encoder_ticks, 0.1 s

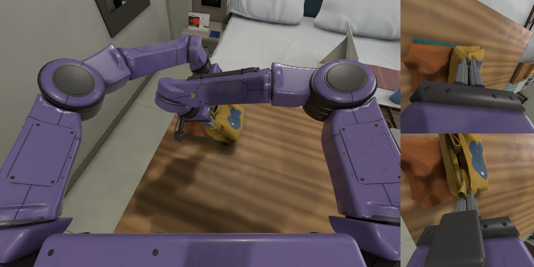R joints 104 6 73 91 42 128 -130, 473 -33 125, 20 -49 -85, -29 -86 42, 7. L joints 106 2 55 53 133 66 -4, 613 -72 129, 0 -49 -87, -28 -83 47, 7. Torso joints 685. Base. Head 0 57. Camera 120 0 607, 54 0 -84, 0 -100 0
3231,2116,2880,3087,2525,3509,572,7,3255,2066,2675,2656,3556,2804,2002,7,685,0,0,2048,2047,2700

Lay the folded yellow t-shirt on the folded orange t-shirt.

3210,2075,2871,3039,2520,3498,573,4,3233,2082,2673,2645,3553,2812,1968,5,685,0,0,2048,2047,2699
